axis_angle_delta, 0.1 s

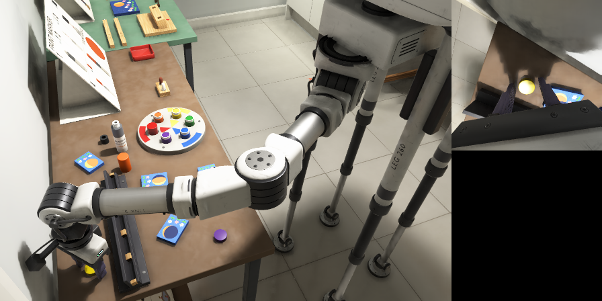R 896 -24 773, 1 -1 -100, 49 -87 1, 48. Base. Camera 870 481 1534, -39 -60 -70, -84 54 1

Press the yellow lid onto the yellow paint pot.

position: 0.0 0.0 0.0; gripper: 2.1
base: 0.0 0.0 0.0
